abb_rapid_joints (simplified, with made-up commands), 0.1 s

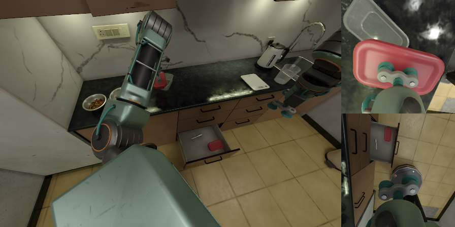R joints 136 -7 51 72 62 -57 -13, 556 1 1099, 0 0 -100, 0 -100 0, 40. L joints 121 27 -54 75 -50 -35 -45, 476 647 897, 8 -5 -100, -48 -87 1, 0. Torso joints 630. Camera 97 56 1422, 38 45 -81, 77 -64 0
T_ROB_R: MoveAbsJ [136.3,-7.1,51.3,71.7,62.5,-57.0,-13.3], v10, fine, tool0;
T_ROB_R: g_MoveTo 40.0;
T_ROB_L: MoveAbsJ [120.8,27.4,-53.5,74.9,-50.0,-34.8,-45.0], v10, fine, tool0;
T_ROB_L: g_MoveTo 0.0;
Set_torso [630.0];

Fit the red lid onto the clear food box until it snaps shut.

T_ROB_R: MoveAbsJ [136.3,-7.1,51.3,71.7,62.5,-57.1,-13.3], v10, fine, tool0;
T_ROB_L: MoveAbsJ [118.6,29.5,-51.9,67.8,-52.4,-36.9,-49.6], v300, fine, tool0;
